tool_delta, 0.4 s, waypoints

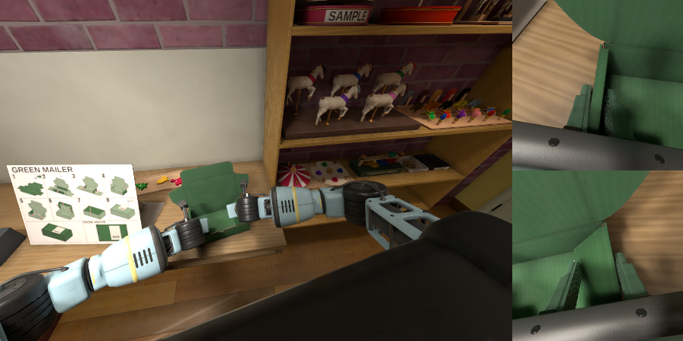R -72 584 431, -24 76 60, 94 2 34, 43. L -256 609 369, -33 73 60, 94 18 30, 18. Base. Camera 634, 0 66 75, 100 0 0

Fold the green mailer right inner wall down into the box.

R491508517476505479499 L491502511502501501499 B500500500
